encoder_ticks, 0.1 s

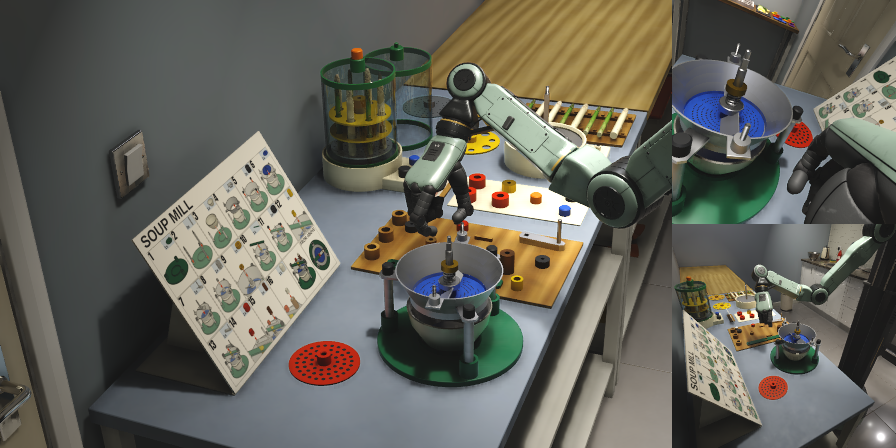R joints 15 32 82 44 -114 -64, 620 -11 124, -17 9 -98, 34 94 3, 26, tips 22 25 128, 22 88 131, 8 52 89, -14 49 80. Torso joints 707. Base. Camera -66 1457 1059, 46 -74 -49, -87 -50 -6
2223,2414,2983,2546,749,1325,26,22,25,128,22,88,131,8,52,89,-14,49,80,707,0,0,2048

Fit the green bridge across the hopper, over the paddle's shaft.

2226,2456,2849,2522,751,1183,26,23,24,129,22,88,131,8,52,89,-14,49,79,707,0,0,2048
